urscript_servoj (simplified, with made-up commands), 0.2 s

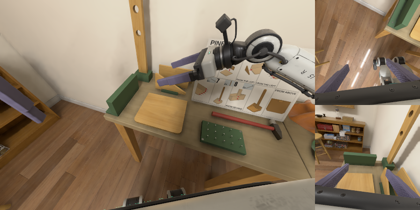R joints 70 63 -57 120 -87 48 -3, 509 -107 198, 49 72 -50, 83 -56 0, 128. L joints 118 71 -83 117 115 -114 58, 334 325 209, 0 0 -100, 10 -99 0, 128. Torso joints 294. Base. Head -8 48. Camera 148 -11 421, 66 -10 -74, -14 -99 0
right: servoj([1.2300, 1.1075, -0.9940, 2.0897, -1.5259, 0.8317, -0.0524])
right: rq_move(0)
left: servoj([2.0603, 1.2384, -1.4545, 2.0500, 2.0055, -1.9955, 1.0196])
left: rq_move(0)
set_torso([0.294])
set_base([0.000, 0.000, 0.0000])
set_head([-0.1429, 0.8360])

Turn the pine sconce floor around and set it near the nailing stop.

right: servoj([1.2300, 1.1071, -0.9938, 2.0893, -1.5255, 0.8324, -0.0532])
left: servoj([2.0602, 1.2397, -1.4533, 2.0514, 2.0053, -1.9952, 1.0168])
set_base([0.000, 0.000, -0.1181])
